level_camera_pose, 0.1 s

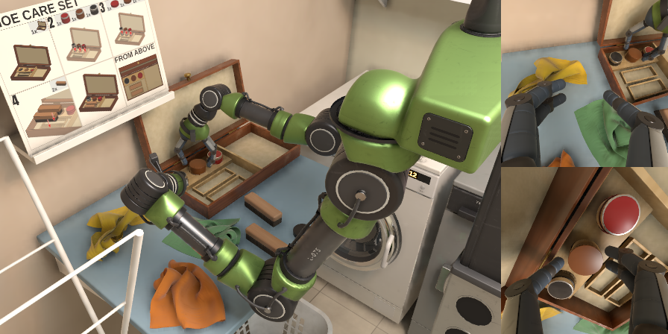R -173 876 1245, 0 100 0, 100 0 -2, 60, tips 0 -39 146, 12 38 147, -12 39 147. L -237 775 961, -34 67 66, 88 -3 48, 55, tips 0 37 145, 12 -36 147, -12 -35 146. Base. Camera 1815, 0 59 81, 100 1 0
R457719561500600500600500498060t500500500i500500500m500500500 L441694490466567566588497548055t500500500i500500500m500500500 B500500500

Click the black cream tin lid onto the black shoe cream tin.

R460714559500600500600500499060
